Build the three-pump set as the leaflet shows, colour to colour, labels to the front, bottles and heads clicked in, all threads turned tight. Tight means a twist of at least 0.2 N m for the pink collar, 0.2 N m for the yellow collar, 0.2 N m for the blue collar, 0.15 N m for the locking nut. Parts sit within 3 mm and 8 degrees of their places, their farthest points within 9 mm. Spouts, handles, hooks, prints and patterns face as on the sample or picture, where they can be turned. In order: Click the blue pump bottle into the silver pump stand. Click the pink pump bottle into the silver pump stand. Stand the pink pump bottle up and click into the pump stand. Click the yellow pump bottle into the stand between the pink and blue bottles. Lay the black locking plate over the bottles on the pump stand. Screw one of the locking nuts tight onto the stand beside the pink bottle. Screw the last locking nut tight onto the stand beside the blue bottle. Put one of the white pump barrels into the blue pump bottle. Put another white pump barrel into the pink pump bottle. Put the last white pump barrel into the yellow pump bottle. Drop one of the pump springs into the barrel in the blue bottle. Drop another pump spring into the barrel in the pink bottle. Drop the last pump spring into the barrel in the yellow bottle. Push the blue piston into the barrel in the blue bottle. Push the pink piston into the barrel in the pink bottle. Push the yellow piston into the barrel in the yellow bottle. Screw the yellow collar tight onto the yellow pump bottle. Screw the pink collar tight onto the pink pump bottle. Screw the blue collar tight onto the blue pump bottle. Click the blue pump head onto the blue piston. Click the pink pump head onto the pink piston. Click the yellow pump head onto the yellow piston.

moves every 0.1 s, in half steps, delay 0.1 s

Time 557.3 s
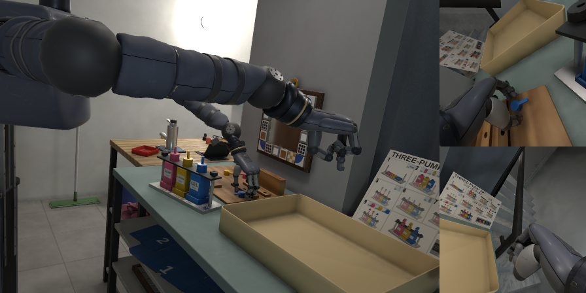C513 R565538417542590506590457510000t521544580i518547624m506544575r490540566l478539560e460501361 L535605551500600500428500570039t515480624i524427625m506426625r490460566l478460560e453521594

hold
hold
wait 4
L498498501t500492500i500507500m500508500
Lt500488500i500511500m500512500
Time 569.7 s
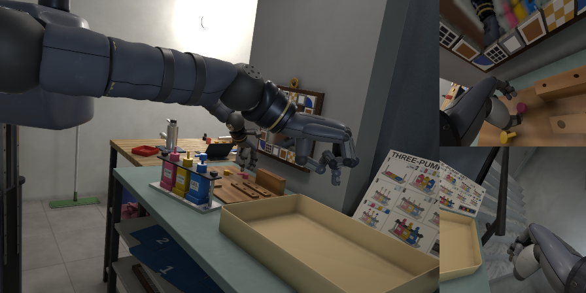C513 R555538392543590500590457497000t521544580i518547624m506544575r490540566l478539560e443502351 L541598609500600500436500423039t515480625i524426625m506426625r490460566l479461560e456510599

hold
hold
L498516496
L499528494
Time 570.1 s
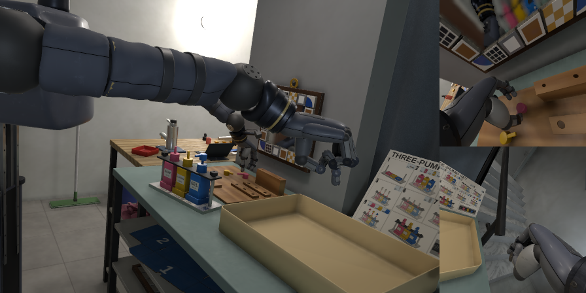C513 R555538392543590500590457497000t521544580i518547624m506544575r490540566l478539560e443502351 L542599609500600500436500423039t515480625i524426625m506426625r490460566l479461560e456510599

L500530496
L501524497
L500514500
L500504500
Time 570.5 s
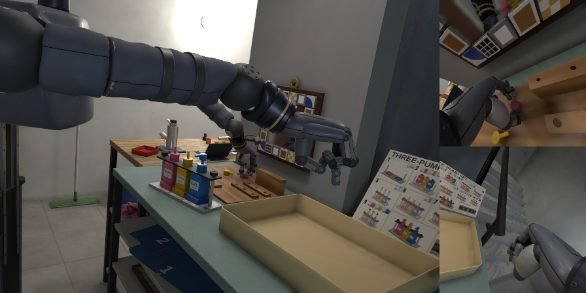C513 R555538392543590500590457497000t521544580i518547624m506544575r490540566l478539560e443502351 L541605608500600500436500423039t515480625i524426625m506426625r490460566l479461560e457513597

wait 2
Lt500495500i500503500m500504500
Lt500488500i500511500m500512500
Li500511500m500512500
Lt500496499i499501500m500501499
